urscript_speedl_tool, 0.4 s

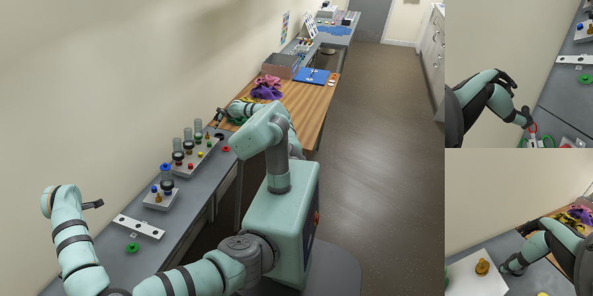R -23 851 1519, -52 86 2, -5 -5 100, 74, tips 13 -4 105, 18 83 105, 3 83 106. L -415 688 613, 0 100 0, 64 0 -76, 29, tips 13 -11 91, 13 -68 92, 5 -36 62. Base. Camera 1764, 1 56 83, 100 -2 0

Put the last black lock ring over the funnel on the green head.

speedl(in_tool([-0.089, 0.037, 0.070, -0.15, 0.34, 0.42]), a=5) # right
rq_move(21) # right
set_thumb([0.000, 0.000, 0.000]) # right
set_index([0.000, 0.000, 0.000]) # right
set_middle([0.000, 0.000, 0.000]) # right
speedl(in_tool([0.000, 0.000, 0.000, 0.00, 0.00, 0.00]), a=5) # left
rq_move(165) # left
set_thumb([0.000, 0.000, 0.000]) # left
set_index([0.000, 0.000, 0.000]) # left
set_middle([0.000, 0.000, 0.000]) # left
set_base([0.000, 0.000, 0.000])
